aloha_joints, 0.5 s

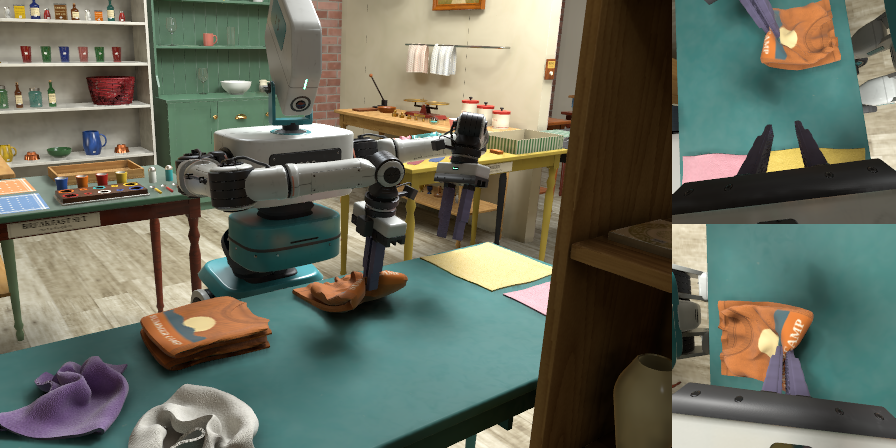R joints 98 13 -88 86 -74 96 -14, 421 -9 845, -15 1 -99, 99 -4 -15, 6. L joints 105 69 -83 117 -71 86 -39, 409 233 912, 14 -31 -94, -99 -2 -14, 40. Torso joints 211. Base. Camera 1396 -782 1350, -79 55 -29, 57 82 2
[1.825, 1.202, -1.454, 2.046, -1.231, 1.507, -0.676, 0.31, 1.702, 0.230, -1.536, 1.497, -1.297, 1.678, -0.243, 0.04, 0.211, 0.000, 0.000, 0.000]

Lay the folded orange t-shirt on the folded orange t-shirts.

[1.825, 1.202, -1.455, 2.047, -1.232, 1.506, -0.676, 0.31, 1.726, 0.233, -1.513, 1.507, -1.252, 1.711, -0.199, 0.03, 0.211, 0.000, 0.000, 0.000]
